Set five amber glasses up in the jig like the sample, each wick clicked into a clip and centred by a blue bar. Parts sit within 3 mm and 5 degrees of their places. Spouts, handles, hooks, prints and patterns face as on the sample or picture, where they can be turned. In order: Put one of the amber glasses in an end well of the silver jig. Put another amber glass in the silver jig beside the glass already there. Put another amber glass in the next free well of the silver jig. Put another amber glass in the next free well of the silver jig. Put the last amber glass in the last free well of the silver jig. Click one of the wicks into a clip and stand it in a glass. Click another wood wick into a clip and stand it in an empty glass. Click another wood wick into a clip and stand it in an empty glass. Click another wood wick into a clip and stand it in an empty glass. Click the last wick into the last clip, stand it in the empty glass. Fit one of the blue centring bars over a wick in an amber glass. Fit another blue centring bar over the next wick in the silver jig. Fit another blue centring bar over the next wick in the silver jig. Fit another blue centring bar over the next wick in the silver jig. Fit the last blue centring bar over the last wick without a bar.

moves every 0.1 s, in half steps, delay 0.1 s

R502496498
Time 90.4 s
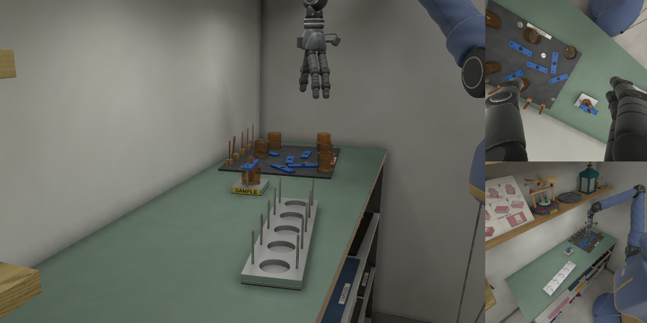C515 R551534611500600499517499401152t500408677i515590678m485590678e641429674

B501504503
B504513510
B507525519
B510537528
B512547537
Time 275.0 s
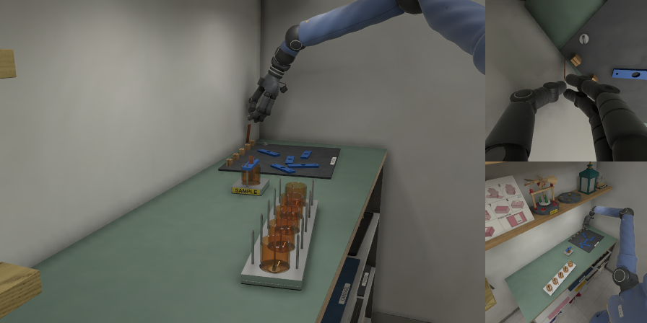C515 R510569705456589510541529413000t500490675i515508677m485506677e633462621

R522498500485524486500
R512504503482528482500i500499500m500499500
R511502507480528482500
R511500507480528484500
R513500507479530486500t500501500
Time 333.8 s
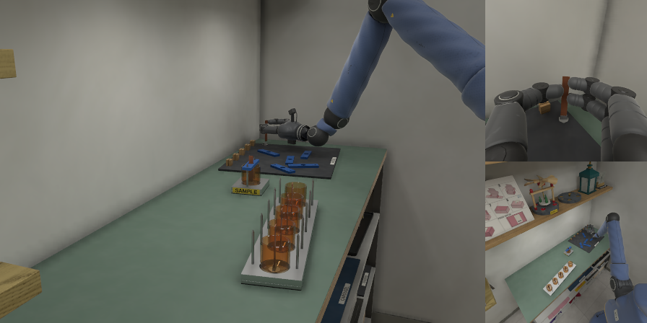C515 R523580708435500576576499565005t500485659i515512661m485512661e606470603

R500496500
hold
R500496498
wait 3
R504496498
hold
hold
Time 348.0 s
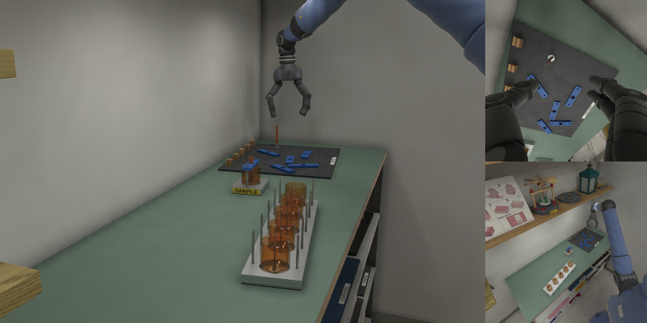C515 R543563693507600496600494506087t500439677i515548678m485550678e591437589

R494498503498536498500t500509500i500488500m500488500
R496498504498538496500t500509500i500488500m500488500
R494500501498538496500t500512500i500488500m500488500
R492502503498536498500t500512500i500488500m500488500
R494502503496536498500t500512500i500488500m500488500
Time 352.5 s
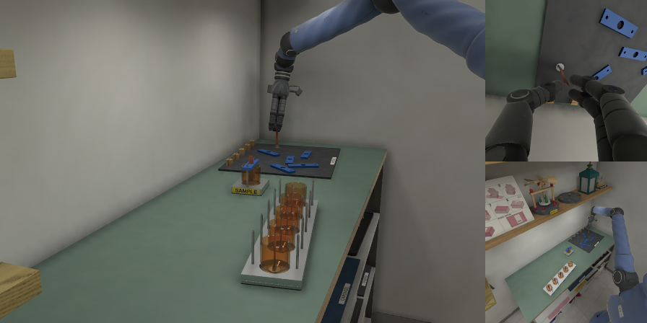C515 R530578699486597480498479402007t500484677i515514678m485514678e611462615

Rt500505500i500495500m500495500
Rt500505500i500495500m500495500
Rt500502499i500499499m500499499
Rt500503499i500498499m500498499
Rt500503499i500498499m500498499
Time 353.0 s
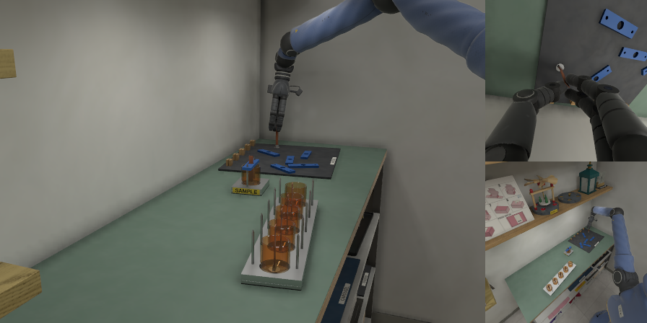C515 R530578699486597480498479402000t500491676i515508678m485508678e611462615

hold
hold
R502496500498504498500t500503499i500496499m500498500
R502496500496510496500t500509496i500492497m500493498
R500498502493516493500t500515492i500487494m500488495
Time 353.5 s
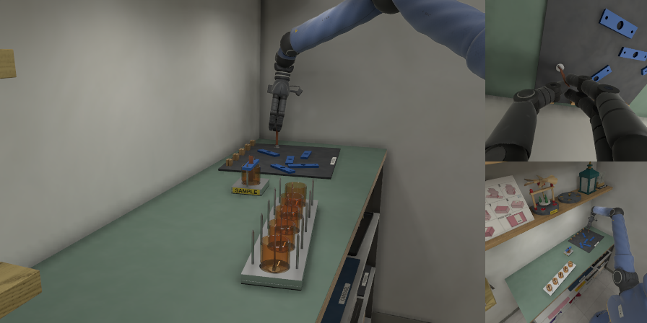C515 R530578699486597480496479402000t500493676i515508678m485507677e611463615

R502498502491520493500t500517490i500486493m500487493
R502498502491516493500t500517491i500486494m500487494
R502496500492510495500
hold
R502496498500502500500
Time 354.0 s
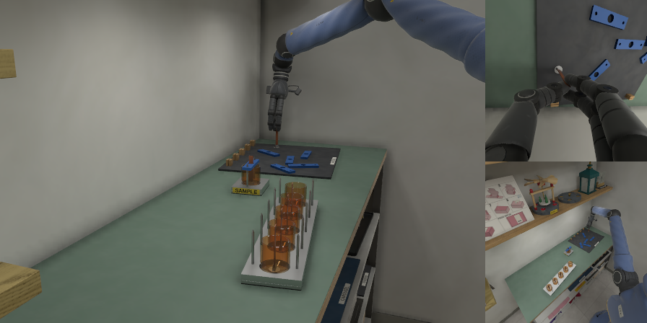C515 R530578700488596474482473406000t500495675i515506677m485504676e606468616

Rt500516492
hold
hold
Ri500486493
hold
R502502498
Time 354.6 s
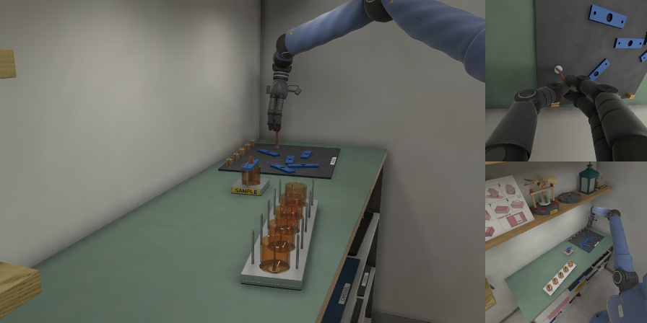C515 R530578700488596474481472406000t500495675i515506677m485504677e606468616

R502506498
R502510498
R502514496
R500518496
R500520496
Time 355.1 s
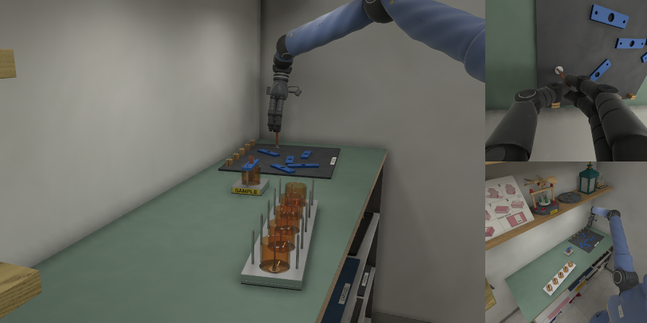C515 R530579700488596474481473406000t500496675i515506677m485504677e606469617

hold
Rt500515492i500486494
R500510496
R500502496
R500490496
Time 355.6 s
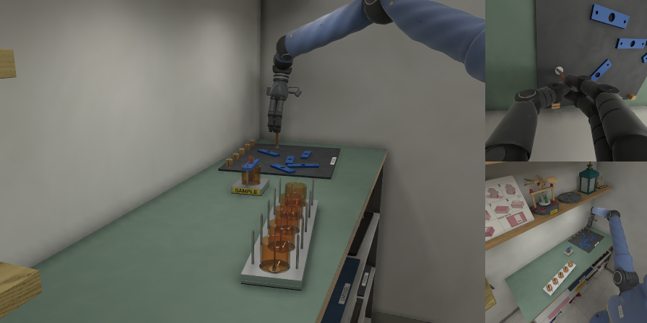C515 R530580700488596474481472406000t500496674i515506676m485505677e606470617

R502478496
R502466496
R502458496i500486494
R502466496
R502480498
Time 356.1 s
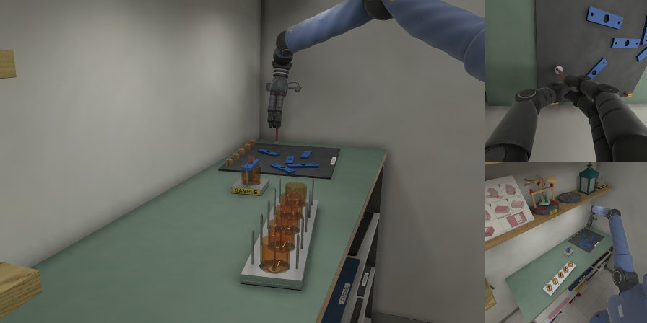C515 R530574700488596474481473406000t500496675i515506677m485504677e606466615

R502492498
Rt500516491
hold
hold
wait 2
R502486498t500514493i500488495m500490495
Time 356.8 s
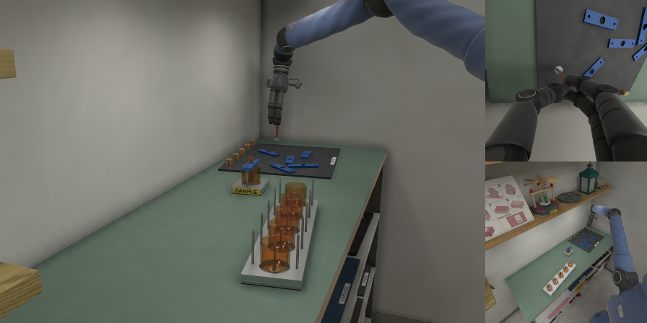C515 R530572700488596474481472406000t500496675i515506677m485504677e607465615

R501474494t500509496i500492497m500493497
R501462474500498500500t500506497i500494498m500496498
R503460450500494500500t500504498i500496498m500498499
R504462422502490500500t500502499i500497499m500499500
R503472400502486500500t500502499i500498499m500499500
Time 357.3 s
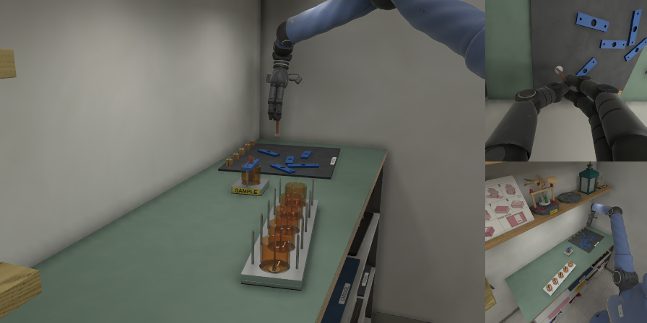C515 R530567696489596474482473406000t500495675i515507677m485505677e609458612

R502478390500484500500t500501500i500498500
R502480390500484502500t500501500i500499500m500500499
R502480390500486502500t500501500m500501500
R502478390500486500500t500500499
R502480390498484500500
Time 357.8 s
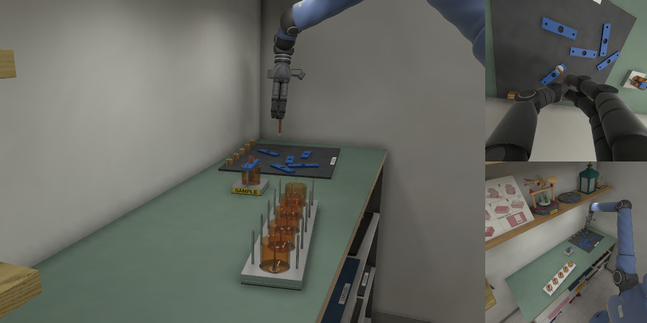C515 R530561667491596475496475403000t500494676i515507678m485506677e621438605

R500480387498484500500
R500480389498486502500t500500501
R502480392500486502500e515468477
R504482392500484500500
R502482390500484500500
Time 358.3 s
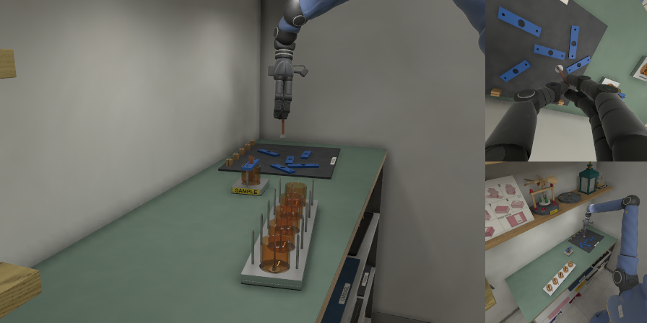C515 R530556637494597475509475404000t500493676i515507678m485507677e630426597

R500484389498486502500i500499500
R502486392498486502500
R504488392498486502500
R502490390498484500500i500500499e508500503
R502492392500484500500e515526530
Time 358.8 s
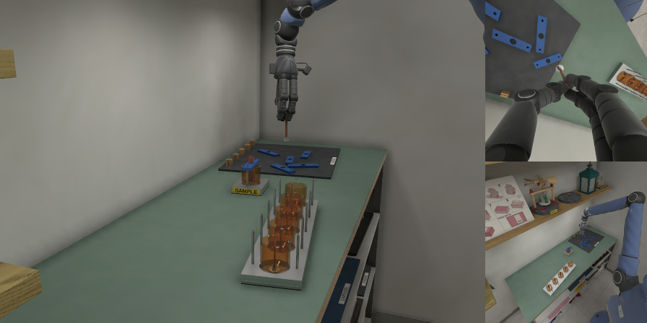C515 R530553608497597475523476406000t500493677i515507678m485507678e635418591

R502494392500486502500e520552554
R502496390498486502500i500499500e510554553
R502496390498486500500e493536531
R502496388500484500500e482540532
R502496390500484502500e477538528
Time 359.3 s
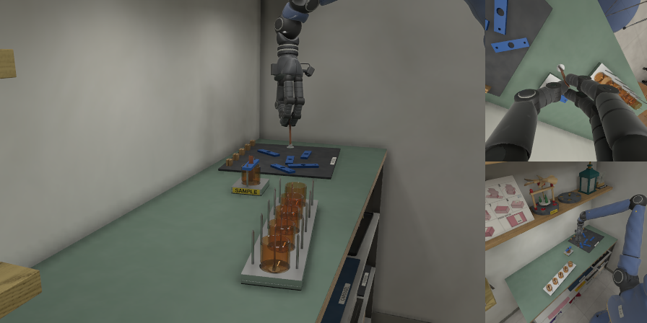C515 R530552581499597475534477409000t500493677i515508678m485507678e639426599

R502498392500486502500e468524515
R502498392500486500500e460512502
R502498390498484500500e456510497
R500498389498484502500
R501506394498484502500
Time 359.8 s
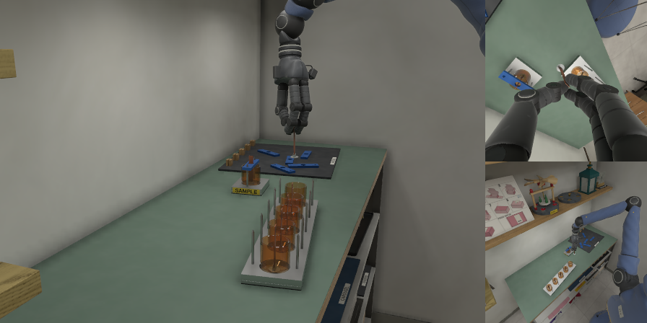C515 R530552548502597476548478415000t500493677i515508678m485507678e632430601

R503520400498486502500
R502548426498490502500
R503570454
R502572480e454538513
R503558494e467530509
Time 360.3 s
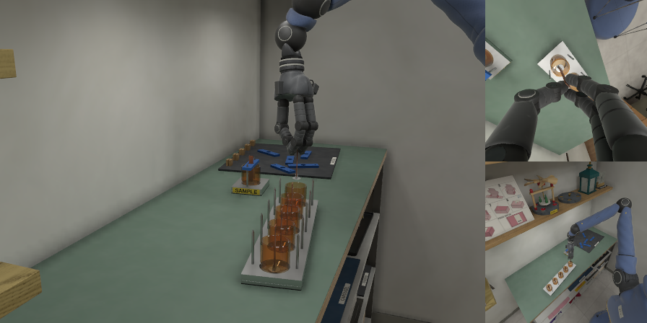C515 R530562526504597476557478421000t500493677i515508678m485507678e617436602

R504538498500500500500e479524510
R502520498
R502508500
R502500500
hold
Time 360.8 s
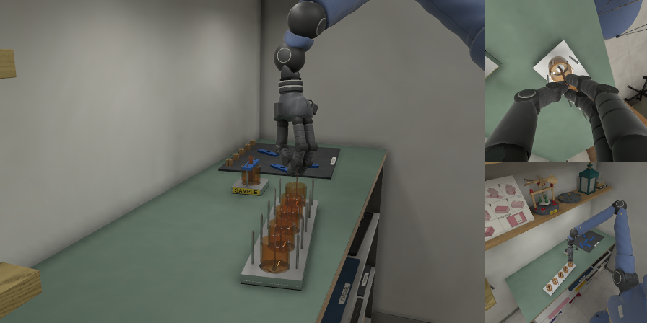C515 R530572525504597475557478421000t500493677i515508678m485507678e611441603

hold
hold
hold
hold
hold
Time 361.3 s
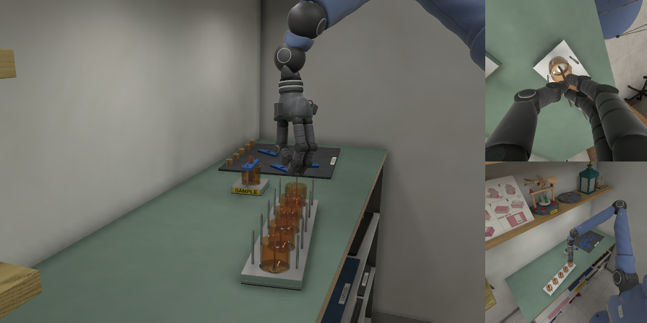C515 R530572525504597475557478421000t500493677i515508678m485507678e611441603

hold
R504498500
hold
hold
hold
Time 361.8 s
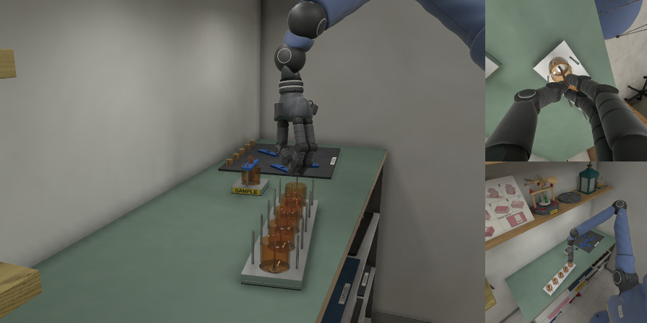C515 R530572525504597475557478421000t500493677i515508678m485507678e612441603

hold
R502496498
hold
hold
R502506500500500502500
R502514500
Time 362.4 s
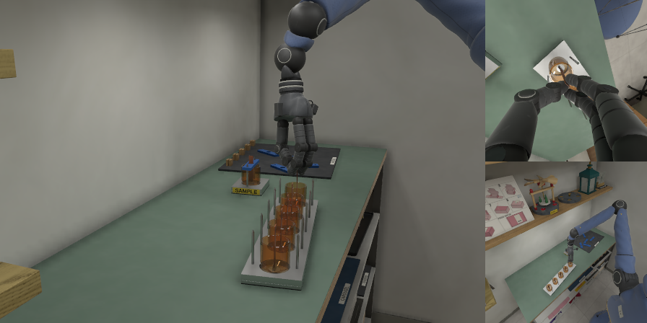C515 R530572525504597475557478421000t500493677i515508678m485507678e612441603

R502516500502502502500
R502514500
R502512498500500502500
R502510498
R504504498
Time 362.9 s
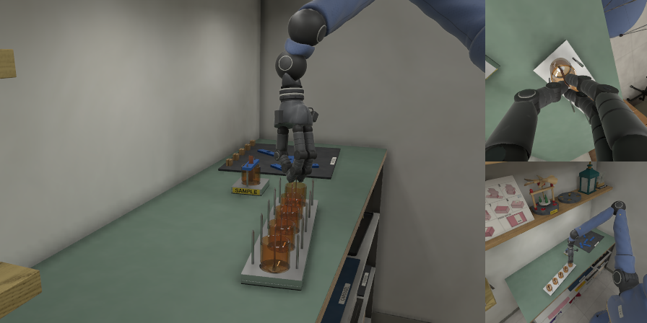C515 R530577526502597476557479420000t500493677i515508678m485507678e610443604

hold
Ri500499500
Rt500499500i500501500m500501500
Rt500497500i500503500m500503500
Rt500496500i500504500m500504500
Rt500495500i500505500m500505500
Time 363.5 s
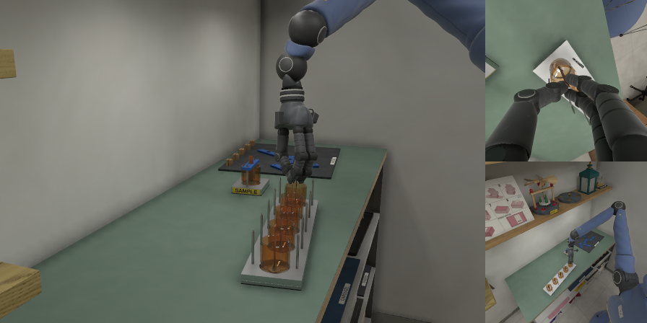C515 R530578526502597476557479421000t500492676i515508678m485508678e610444605

Rt500495500m500503500
hold
Rm500501500
hold
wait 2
R502488500
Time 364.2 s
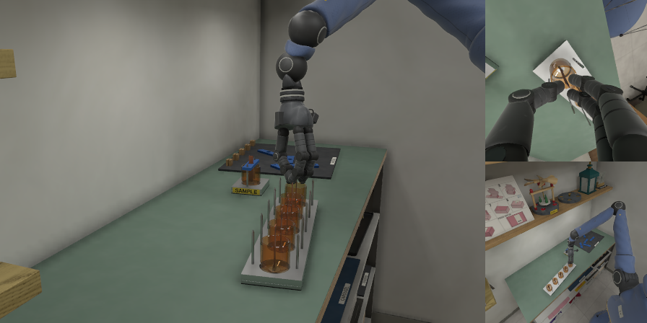C515 R530578526502597476557479421004t500486676i515513678m485513678e610444605

R502476502
R503462508
R504454515502502500500
R504462519504514500500
R504474519508526501500
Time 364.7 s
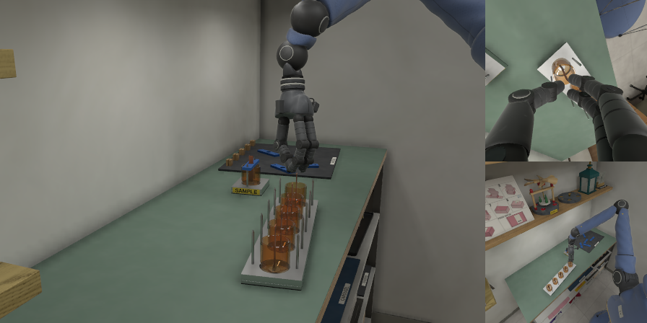C515 R530570528501597476556480419004t500486676i515513678m485513678e615440604

R504484521510534499500
R504488521510534499500e507484491
R504492523510534499500
R505494527510536497500
R505496531510536497500
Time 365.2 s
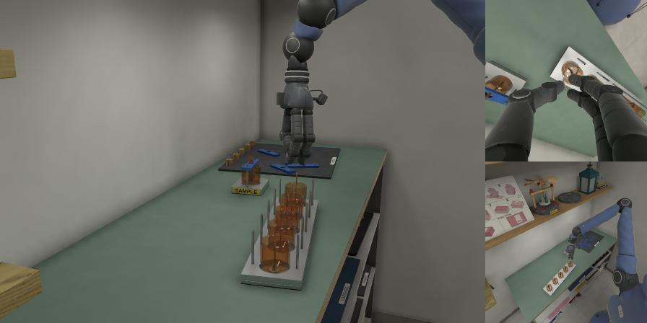C515 R530567534496599485528487405004t500486676i515513678m485513678e619436602

R503496530510534497500
R505496531511534495500
R505496529511534495500
R503496528511534495500
R503496528509534495500
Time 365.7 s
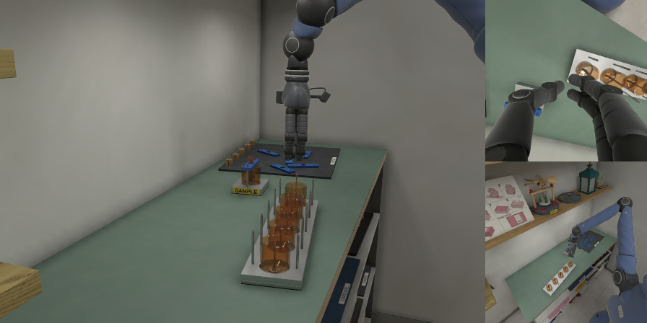C515 R531567543497600495495495400004t500486676i515513678m485513678e619433600

R504496523506526497500
R504498517504518496500
hold
R502496500502502500500
hold
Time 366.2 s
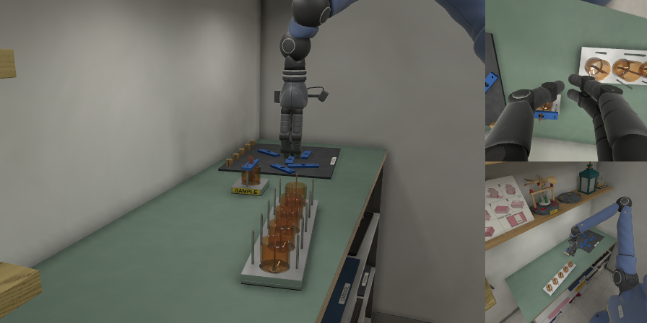C515 R531567548500600500478500403004t500486676i515513678m485513678e618432599

hold
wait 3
Rt500496502i500504502m500504502
Rt500479506i500522506m500523506
Rt500454507i500540506m500543507
Rt500441502i500556501m500562501
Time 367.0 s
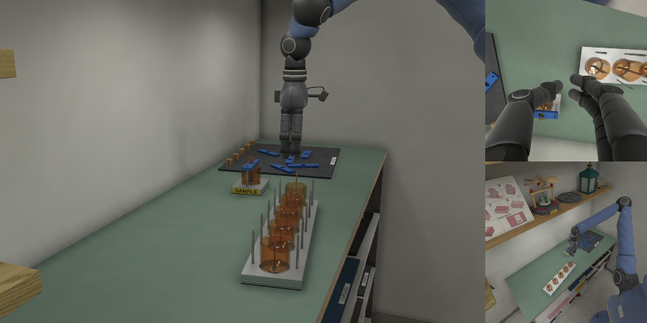C515 R531567548500600500478500403018t500479679i515520681m485520680e618431599

Rt500446494i500546497m500547497
Ri500535494m500535493
Ri500522494
Rt500493498m500510497
Rt500496499
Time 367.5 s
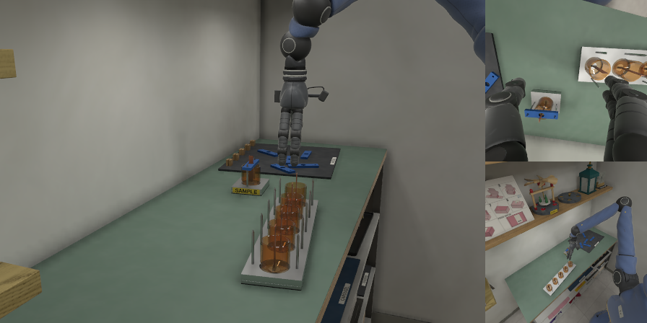C515 R531567548500600500478500403152t500411678i515585680m485587680e618431599

R502498500t500501499i500498499m500499499
R501498508500502500500t500512500i500489500m500489499
R502496520500504500500i500488500
R499496544500506500500t500511500i500488500m500490500e516498504
R499496568500510500500t500508500i500488500m500489500
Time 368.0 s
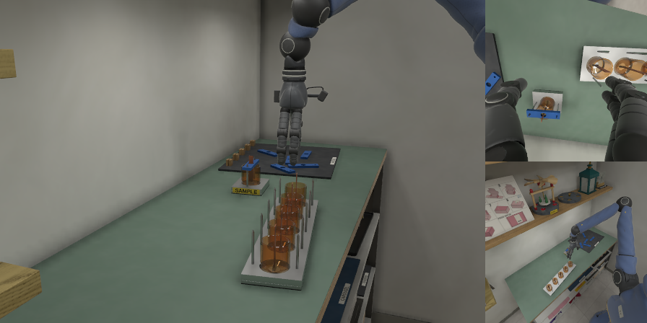C515 R531567550500600500476500403139t500418677i515580678m485580678e619432599

R497496588500514500500t500506500i500488500m500488500
R495498602500516500500t500505500i500488500m500489500
R494498610502518500500t500506499i500488500m500489500
R494496612502518500500t500507499i500488500m500488500
R494496612502518500500t500508500i500488500m500489500e513502505
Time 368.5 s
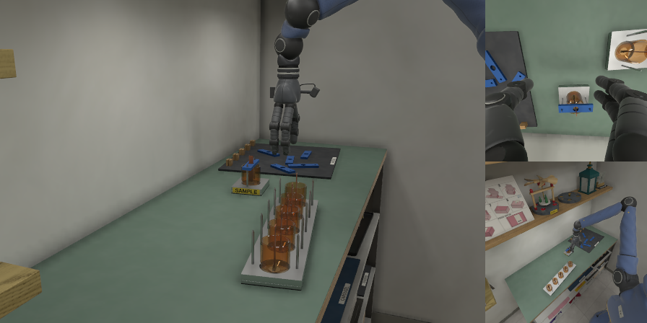C515 R529567574500600499464500407111t500429677i515561678m485564678e626432602

R494496612502518500500t500509500i500488499m500488500e508504505
R494496610502518500500t500509500i500488493m500488497e501508506
R494496610502516500500t500510500i500488488m500488493e495512508
R494496610502516500500t500510500i500487484m500488486e491514509
R494498610502518500500t500509500i500489489m500488485e485516510
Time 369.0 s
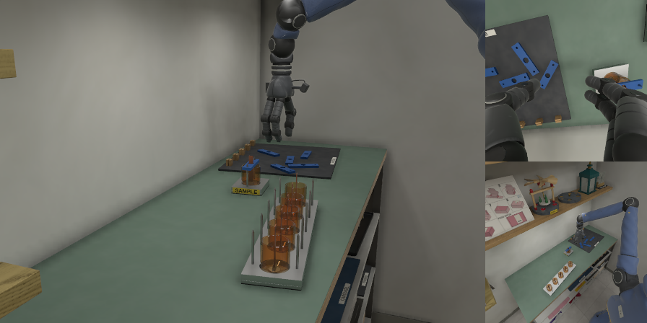C515 R527567605500600499449499414078t500442677i515541671m485544675e630433603

R494500612502518500500t500511493i500490494m500489490e481520510
R494502610502518500500t500512487i500498498m500491495e475524511
R492510610504518500500t500512484i500496500m500498499
R492520608504518502500t500512489i500497500m500496500
R493534604502518502500t500509494
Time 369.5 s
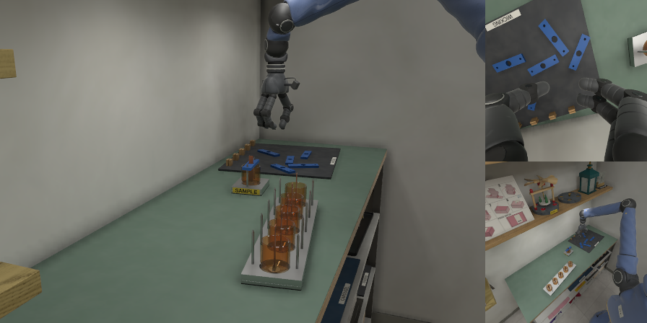C515 R525568636500600499436500423045t500461664i515529660m485529660e626437606

R493544600502518500500t500507498i500499500
R494552592502518500500t500494504i500499500
R495556582502516500500t500493502
R497550566504514500500t500503499
R496542552504510500500
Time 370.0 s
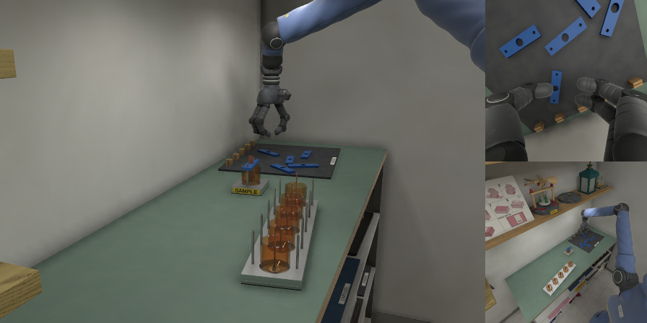C515 R523581662500600499424499435039t500465661i515526660m485526660e617451612

R498526536502508502500i500501500
R500514522
R501506508502502500500
hold
hold
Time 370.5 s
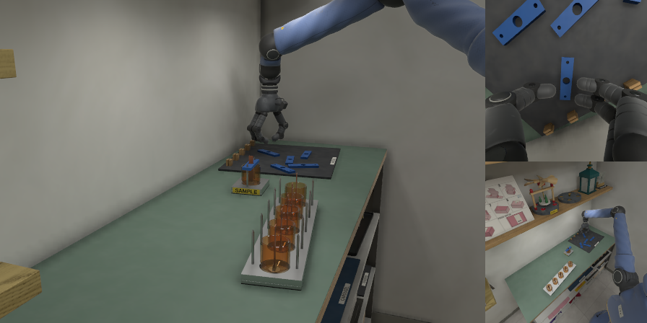C515 R523588671500600500420500440032t500472659i515527660m485526660e613458614

hold
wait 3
R500496498
hold
hold
R502504498
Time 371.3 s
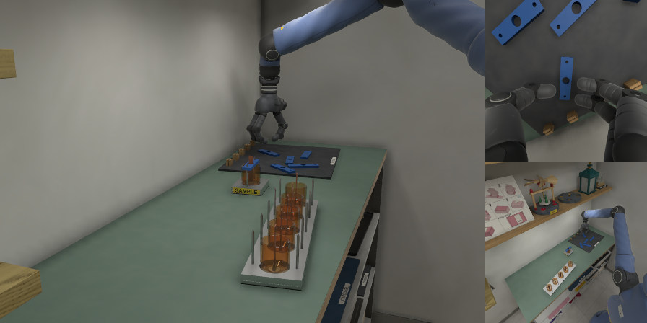C515 R522588671500600500420500440032t500472659i515527660m485526660e613458614

R502512498
R500522498
R500528498
R500528498
R502522498
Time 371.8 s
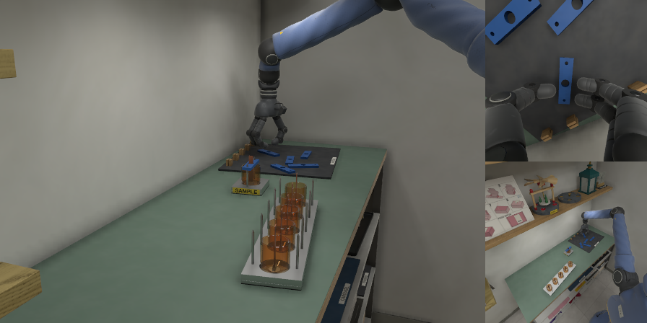C515 R522593671500600500420500440032t500472659i515527660m485526660e612461615

R502516498
R502510498
R502504498
hold
hold
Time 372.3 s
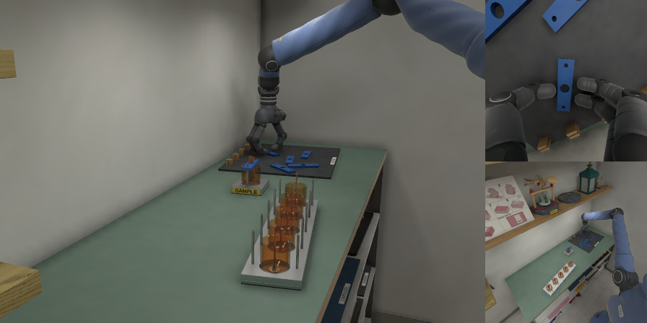C515 R522598671500600500420500440032t500472659i515527660m485526660e611463616

Rt500503500i500496500m500495500
Rt500511500i500488500m500489500
Rt500511500m500494500
Ri500495500m500494500
Rt500497499i500499499m500498499
Rt500499497i500497498m500497498
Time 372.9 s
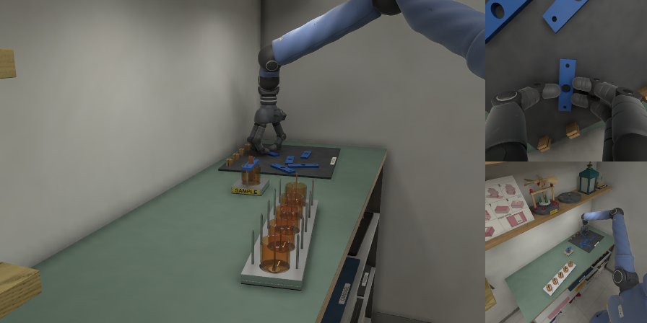C515 R522598671500600500420500440017t500479660i515519661m485519661e611463616

Rt500501496i500497497m500496497
Ri500497498
Rt500505499i500496499m500495499
Rt500505499
hold
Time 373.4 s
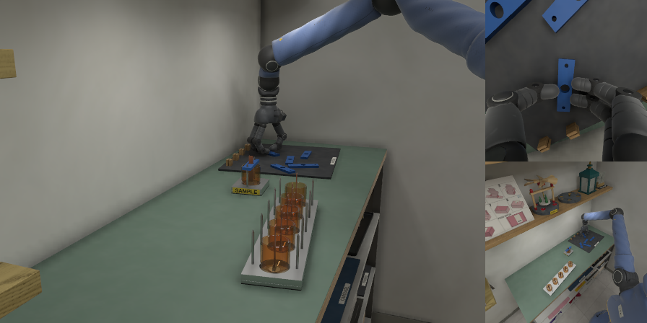C515 R522598671500600500420500440018t500477658i515517659m485517660e611463616

Ri500496498
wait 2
R502490498
R502482498
R502468498
R503454494
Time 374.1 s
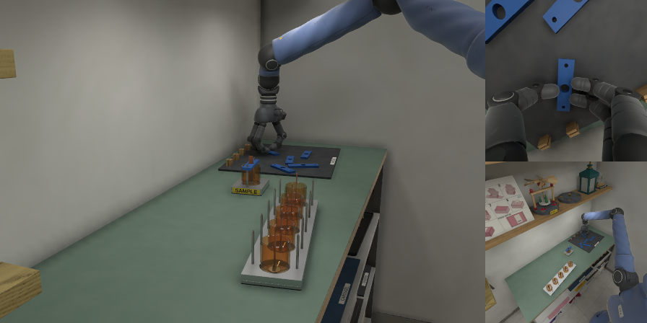C515 R522597671500600500420500440017t500477659i515517660m485517660e612463616

R502436478
R503424456500496500500
R501422434500492500500e513452477
R499428413500490500500e513452477
R499442401498490500500e514460481
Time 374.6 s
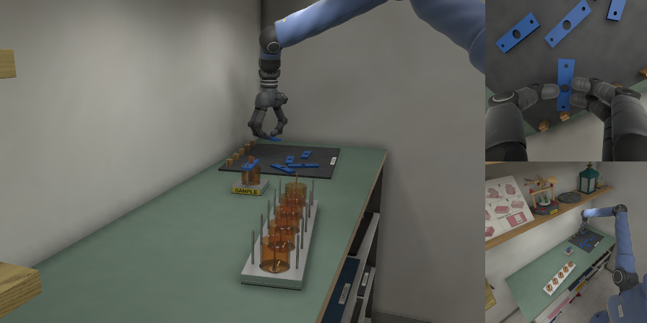C515 R522580663500600501422500438017t500477659i515517660m485517660e617451612

R497454397498490500500
R498468391498490500500
R498480387498490500500
R498492385498490500500
R498496387498490500500
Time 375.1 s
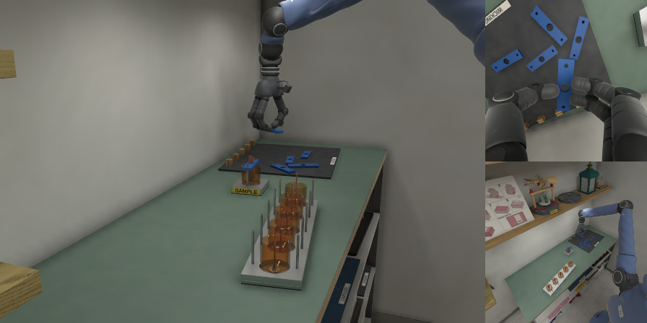C515 R521570635499600501428500431017t500477659i515517660m485517660e623441607

R498498387498490500500
R498498385498490500500
R498498387498490500500
R498496387498490500500e477502493
R498496385498490500500
